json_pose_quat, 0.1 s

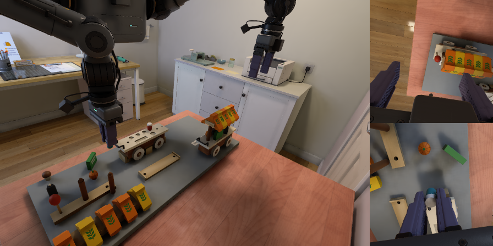R 388 -247 138, 0 0 -100, -100 1 0, 19. L 603 237 331, 0 0 -100, 0 -100 0, 94. Base. Camera 839 -454 486, -54 67 -51, 74 66 9
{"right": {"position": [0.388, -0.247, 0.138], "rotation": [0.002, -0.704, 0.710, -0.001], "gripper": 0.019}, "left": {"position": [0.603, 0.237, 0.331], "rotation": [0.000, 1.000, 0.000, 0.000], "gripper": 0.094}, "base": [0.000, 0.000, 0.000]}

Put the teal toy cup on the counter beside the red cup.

{"right": {"position": [0.381, -0.202, 0.154], "rotation": [-0.001, -0.704, 0.710, 0.001], "gripper": 0.000}, "left": {"position": [0.604, 0.238, 0.331]}}
